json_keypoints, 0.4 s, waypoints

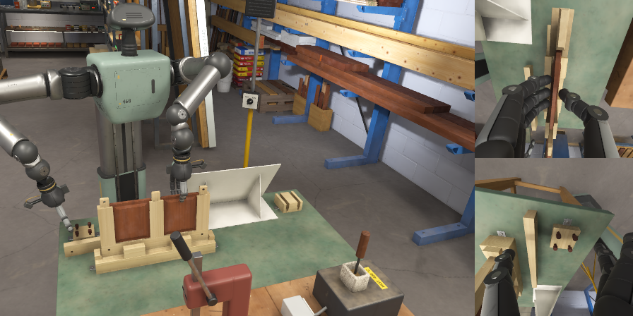R 270 -381 132, 1 26 -96, -100 4 0, 126, tips 0 -75 145, 23 103 129, 0 74 146, -23 103 129. L 532 -32 264, -3 0 -100, 96 -28 -3, 12, tips 0 17 145, 23 -13 147, 0 -13 147, -23 -13 147. Base. Camera 1597 -648 1033, -70 57 -44, 60 79 7
{"right": {"points": [268.6, -412.3, 247.9, 342.7, -383.4, 132.2, 196.8, -377.7, 132.3], "thumb": [0.0, -75.0, 144.9], "index": [23.0, 102.6, 128.9], "middle": [0.0, 73.7, 146.4], "ring": [-23.0, 102.7, 128.8]}, "left": {"points": [536.0, -31.9, 383.8, 547.9, -36.1, 263.4, 517.0, -27.0, 264.3], "thumb": [0.0, 16.8, 144.8], "index": [23.0, -12.8, 146.9], "middle": [0.0, -13.1, 146.8], "ring": [-23.0, -13.1, 147.0]}, "base": [0.0, 0.0, 0.000]}

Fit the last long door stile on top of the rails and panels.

{"right": {"points": [268.0, -412.3, 248.1, 342.2, -383.5, 132.4, 196.2, -377.8, 132.4], "thumb": [0.0, -75.4, 144.7], "index": [23.0, 102.8, 128.6], "middle": [0.0, 74.1, 146.6], "ring": [-23.0, 102.3, 128.9]}, "left": {"points": [506.0, -41.5, 437.7, 525.3, -54.2, 317.4, 479.1, -40.0, 318.2], "thumb": [0.0, 25.8, 144.8], "index": [23.0, -22.9, 147.0], "middle": [0.0, -23.0, 146.8], "ring": [-23.0, -22.9, 146.9]}, "base": [-0.2, 0.0, 0.000]}
